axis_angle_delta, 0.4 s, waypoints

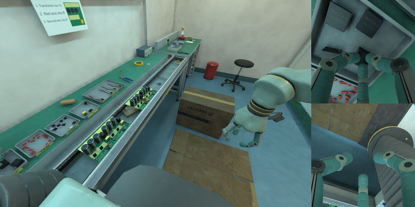R 420 -162 278, 1 0 -100, -99 12 -1, 41, tips 0 -28 146, 25 14 147, -25 14 146. L 0 785 113, 0 0 -100, -85 52 1, 11, tips 0 14 146, 13 -7 147, -11 -7 147. Base. Head 22 42. Camera 57 34 674, 71 28 -65, 38 -93 1

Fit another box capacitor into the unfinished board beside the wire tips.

right position: 0.0 0.0 0.0; rotation: 0.97 0.25 0.00 0.1; gripper: 4.1; thumb: 0.0 0.0 0.0; index: 0.0 0.0 0.0; middle: 0.0 0.0 0.0
left position: 0.1 0.2 1.7; gripper: 4.5; thumb: 0.0 1.7 0.0; index: 1.4 -0.8 -0.1; middle: -1.5 -0.8 0.0
base: 0.0 0.0 0.0
head: -0.1 0.0
